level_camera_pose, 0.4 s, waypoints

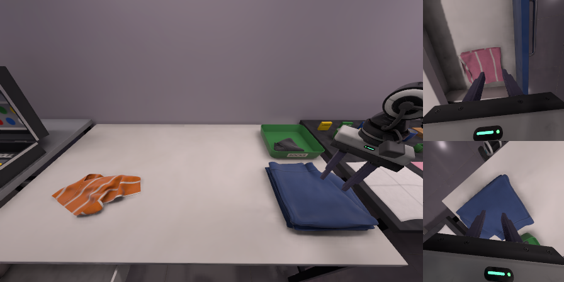R 382 373 256, 0 100 0, -71 0 71, 46. L -628 568 -95, 0 100 7, -1 7 -100, 50. Base. Head 0 40. Camera 1376, 0 64 77, 100 0 0
R595593314500600500429500571046 L343642226500600507499507400050 B500500500 E500500

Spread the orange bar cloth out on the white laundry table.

R595594314500600500430500571046 L343618247500600504501504400050
